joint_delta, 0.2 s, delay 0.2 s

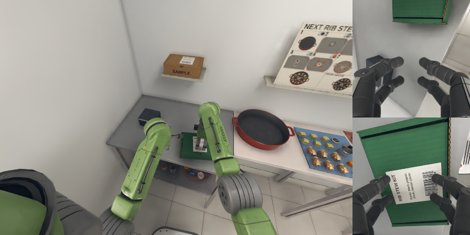R joints -17 6 69 29 41 -122 -118, 576 -46 94, 9 1 -100, -99 5 -9, 66, tips 18 -41 147, 18 41 146, -18 40 147, -18 -40 147. L joints -13 -43 85 77 25 -110 53, 508 145 163, 50 7 -86, -86 -11 -50, 24, tips 18 20 146, 18 -20 146, -18 -20 147, -18 19 146. Torso joints 781. Base. Camera 112 15 749, 68 12 -72, 18 -98 0

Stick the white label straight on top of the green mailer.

R500493481510490523477499t500500500i500500500m500500500r500500500 L501504499496500501499501t500500500i500500500m500500500r500500500 B500500500
